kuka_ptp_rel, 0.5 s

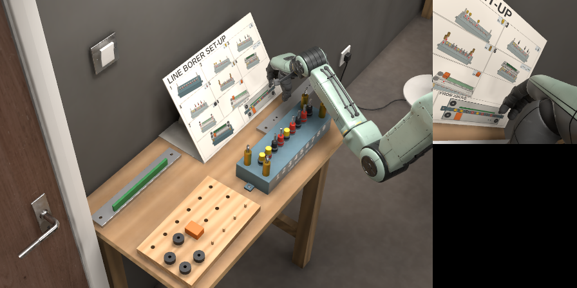R joints 31 15 95 -8 -68 8, 606 -333 119, 5 -10 -99, 77 -63 11, 57, tips 20 18 149, 31 94 150, 8 94 150, -13 48 79. Torso joints 721. Base. Camera 71 1035 1426, 33 -59 -73, -87 -49 0

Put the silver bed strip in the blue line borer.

PTP_REL {A1 9.58, A2 5.71, A3 -7.29, A4 19.97, A5 -4.08, A6 -28.28}
GRIP(57.7)
